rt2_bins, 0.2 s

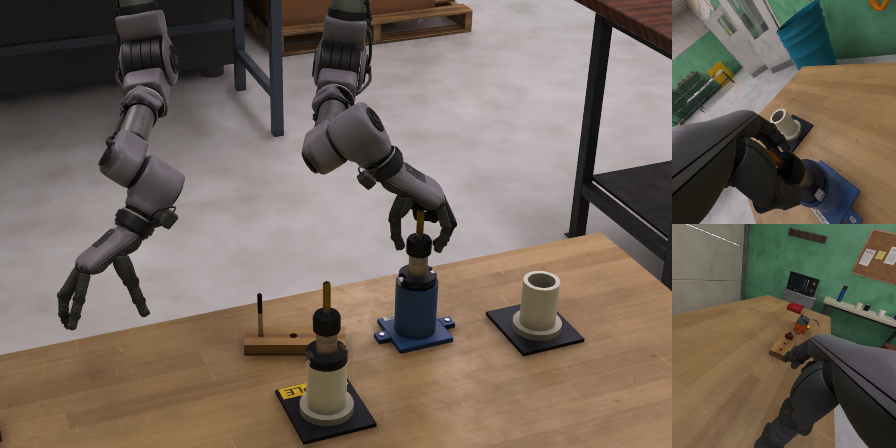R 562 -152 125, 36 9 -93, 49 -86 10, 96, tips 15 -12 123, 26 105 124, 5 106 125, -16 106 122, -40 102 103. L 396 335 181, 1 0 -100, 8 -100 0, 47, tips 15 -16 124, 23 -78 125, 5 -77 125, -11 -40 66, -27 -37 59. Camera 2002 294 1112, -87 -5 -49, -6 100 0

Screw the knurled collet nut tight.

0 128 128 128 128 128 128 0 128 128 128 128 128 128 128 128 128 128 128 128 128 128 128 128 128 128 128 128 156 156 128 125 128 128 131 128 128 131 128 128 128 128 128 128 128
